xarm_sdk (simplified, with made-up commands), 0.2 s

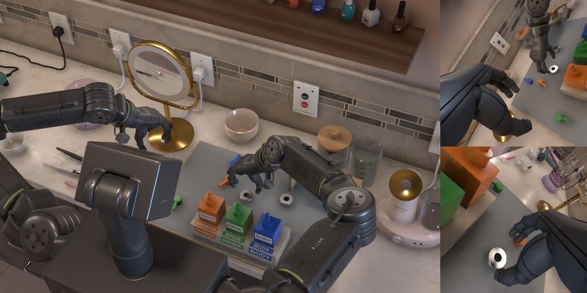R 534 43 927, 0 0 -100, -1 100 0, 52, tips 13 7 104, 20 72 105, 5 71 105, -8 34 55, -18 33 50. L 424 219 1129, 0 0 -100, -86 50 0, 44, tips 13 -11 105, 20 -67 106, 5 -67 105, -8 -34 56, -18 -33 49. Base. Camera -331 -415 2192, 57 34 -75, 46 -89 -6
right.set_servo_cartesian([534.2, 42.9, 927.0, 179.7, 0.0, -179.6])
right.set_gripper_position(548)
right.move_thumb(12.6, 6.8, 104.1)
right.move_index(20.4, 71.6, 104.8)
right.move_middle(4.8, 71.2, 105.0)
right.move_ring(-8.3, 34.2, 55.0)
right.move_little(-17.9, 32.5, 50.0)
left.set_servo_cartesian([424.2, 219.1, 1129.3, -180.0, 0.0, -120.2])
left.set_gripper_position(464)
left.move_thumb(12.7, -10.7, 104.6)
left.move_index(19.7, -67.2, 105.8)
left.move_middle(5.5, -67.3, 105.3)
left.move_ring(-8.0, -34.2, 55.5)
left.move_little(-18.2, -33.2, 49.4)
base.move(0.0, 0.0, 0.0)

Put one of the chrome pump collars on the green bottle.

right.set_servo_cartesian([534.6, 42.7, 906.2, 180.2, 0.4, -179.6])
right.set_gripper_position(449)
right.move_thumb(12.6, 14.8, 104.1)
right.move_index(19.4, 66.6, 104.8)
right.move_middle(4.8, 68.2, 105.0)
right.move_ring(-8.3, 34.3, 54.7)
right.move_little(-17.9, 33.5, 49.0)
left.set_servo_cartesian([424.3, 219.2, 1129.3, -180.0, 0.0, -120.2])
left.set_gripper_position(467)
left.move_thumb(12.8, -10.2, 104.5)
left.move_index(19.7, -67.1, 105.9)
left.move_ring(-8.0, -34.2, 55.6)
left.move_little(-18.1, -33.2, 49.5)
base.move(0.1, -0.1, 0.0)
